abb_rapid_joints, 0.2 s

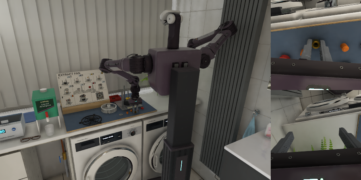R joints -5 132 3 128 -58 29 135, 366 -342 315, 0 0 -100, -9 100 0, 110. L joints 81 35 -119 103 -58 -15 154, 390 145 26, 0 0 -100, 3 100 0, 18. Torso joints 902. Base. Camera -956 533 739, 90 -26 -34, -28 -96 0
T_ROB_R: MoveAbsJ [-5.4,132.3,3.0,128.5,-58.0,29.5,134.9], vmax, fine, tool0;
T_ROB_R: g_MoveTo 110.0;
T_ROB_L: MoveAbsJ [80.5,34.7,-118.8,102.7,-57.8,-15.0,154.0], vmax, fine, tool0;
T_ROB_L: g_MoveTo 17.5;
Set_torso [901.7];
Set_base [0.0,0.0,0.0];

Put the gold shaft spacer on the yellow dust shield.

T_ROB_L: MoveAbsJ [82.5,35.7,-117.5,104.6,-60.2,-13.8,155.0], vmax, fine, tool0;
T_ROB_L: g_MoveTo 0.0;
Set_base [0.2,-0.1,0.0];
